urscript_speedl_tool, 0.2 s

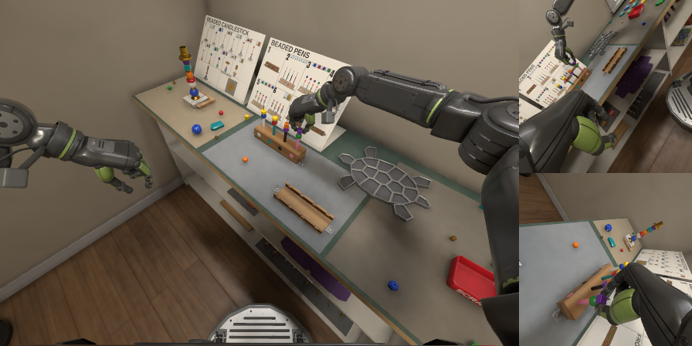R 132 434 549, 10 98 20, -90 1 43, 5, tips 16 32 125, 16 60 126, 6 44 68, -10 42 60, -21 40 55. L -279 387 283, 0 100 0, -94 0 -35, 14, tips 15 -27 124, 15 -67 126, 6 -44 74, -10 -40 66, -22 -39 60. Base. Head 0 50. Camera 567, 0 77 64, 100 0 0

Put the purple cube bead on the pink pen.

speedl(in_tool([0.003, 0.001, 0.017, 0.00, 0.00, 0.00]), a=5) # right
rq_move(255) # right
set_thumb([0.000, 0.000, 0.000]) # right
set_index([0.000, 0.000, 0.000]) # right
set_middle([0.000, 0.000, 0.000]) # right
set_ring([0.000, 0.000, 0.000]) # right
set_little([0.000, 0.000, 0.000]) # right
speedl(in_tool([0.000, 0.000, 0.000, 0.00, 0.00, 0.00]), a=5) # left
rq_move(221) # left
set_thumb([0.000, 0.000, 0.000]) # left
set_index([0.000, 0.000, 0.000]) # left
set_middle([0.000, 0.000, 0.000]) # left
set_ring([0.000, 0.000, 0.000]) # left
set_little([0.000, 0.000, 0.000]) # left
set_base([0.000, 0.000, 0.00])
set_head([0.00, 0.00])
